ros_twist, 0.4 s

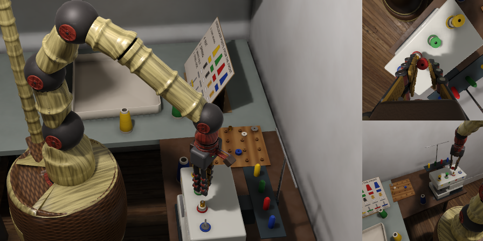R 355 -326 312, 1 2 -100, 89 45 2, 24. Base. Camera -168 -1185 1521, 33 65 -69, 89 -46 0

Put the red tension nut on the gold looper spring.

twist: {linear: {x: -0.016, y: -0.020, z: -0.049}, angular: {x: 0.00, y: 0.00, z: 0.05}}
gripper: {position: 0.022}
cmd_vel: {linear: {x: 0.000, y: 0.000}, angular: {z: 0.000}}
